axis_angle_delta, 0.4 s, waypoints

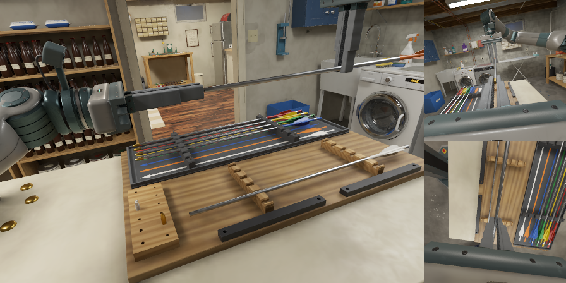R 502 -400 284, 0 0 -100, 98 -22 0, 8. L 575 -69 280, -21 -98 0, -98 21 -2, 7. Base. Camera 202 128 373, 78 -47 -42, -54 -84 -7

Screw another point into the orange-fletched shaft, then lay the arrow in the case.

right position: 0.0 0.1 0.0; rotation: -0.91 0.24 -0.33 0.1; gripper: 0.0
left position: -0.1 -0.1 -0.1; rotation: 0.22 0.97 0.00 31.5; gripper: 2.2
base: 0.0 0.0 0.0
